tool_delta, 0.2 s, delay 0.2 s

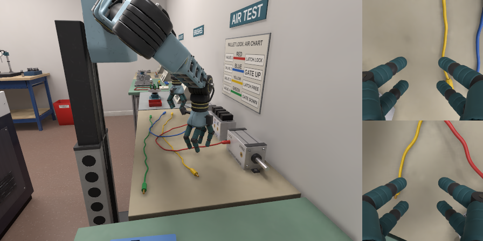R 64 330 668, 0 100 1, 70 -1 72, 40, tips 19 -28 131, 19 28 131, -19 28 131, -19 -28 131. L -25 331 1196, 0 100 -1, -94 1 34, 40, tips 19 28 131, 19 -28 131, -19 -28 131, -19 28 131. Base. Camera 418, 0 33 94, 100 0 0

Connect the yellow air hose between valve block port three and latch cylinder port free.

R493457524501499533499t500500500i500500500m500500500r500500500 L463547523499500466499t500500500i500500500m500500500r500500500 B500500500
